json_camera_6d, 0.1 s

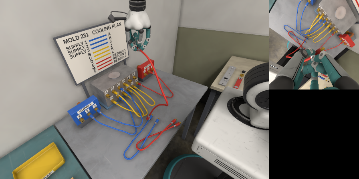R 9 -188 559, -1 69 72, 80 -43 42, 15, tips 0 -7 145, -15 4 119, 9 18 151, -9 17 149, 21 7 91. Base. Camera 678, -9 -77 -63
{"arm": {"position": [0.009, -0.188, 0.559], "rotation": [-0.598, -0.580, 0.553, 0.802, -0.427, 0.418], "gripper": 0.015, "thumb": [0.000, -0.007, 0.145], "index": [-0.015, 0.004, 0.119], "middle": [0.009, 0.018, 0.151], "ring": [-0.009, 0.017, 0.149], "little": [0.021, 0.007, 0.091]}, "base": [0.000, 0.000, 0.000]}

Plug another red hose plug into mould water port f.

{"arm": {"position": [0.056, -0.219, 0.590], "rotation": [-0.611, -0.567, 0.552, 0.792, -0.440, 0.423], "gripper": 0.000, "thumb": [0.000, 0.011, 0.133], "index": [-0.016, 0.005, 0.116], "middle": [0.000, -0.001, 0.141], "ring": [-0.001, 0.000, 0.139], "little": [0.020, 0.006, 0.094]}, "base": [0.000, 0.000, 0.000]}
